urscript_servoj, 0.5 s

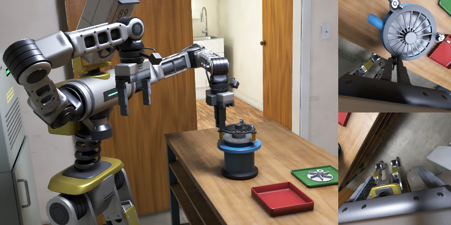R joints 144 48 -104 119 -47 97 -111, 295 -171 1224, 0 0 -100, 0 -100 0, 110. L joints 110 59 -104 116 -79 89 110, 388 240 1058, 0 0 -100, 81 -58 0, 13. Torso joints 461. Base. Camera 894 -1154 1497, -44 86 -25, 90 44 -6
servoj([2.5050, 0.8407, -1.8148, 2.0766, -0.8137, 1.6937, -1.9350]) # right
rq_move(0) # right
servoj([1.9223, 1.0312, -1.8105, 2.0304, -1.3819, 1.5524, 1.9228]) # left
rq_move(226) # left
set_torso([0.461])
set_base([0.000, 0.000, 0.0000])

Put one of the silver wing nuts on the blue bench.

servoj([2.5057, 0.8401, -1.8145, 2.0772, -0.8132, 1.6934, -1.9341]) # right
servoj([1.9371, 1.0412, -1.7999, 2.0321, -1.3667, 1.5725, 1.9445]) # left
rq_move(255) # left
set_base([0.000, 0.000, 0.0001])
